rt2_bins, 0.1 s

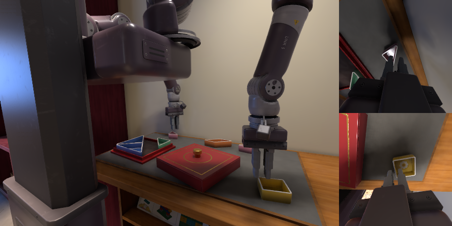R 189 -377 69, 0 -1 -100, 24 -97 1, 16. L 530 94 71, 0 0 -100, 82 -58 0, 16. Base. Camera -289 -400 300, 83 53 -15, 54 -84 -4

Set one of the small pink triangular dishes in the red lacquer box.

0 128 128 128 128 128 128 211 128 129 124 128 128 128 211 128 128 128
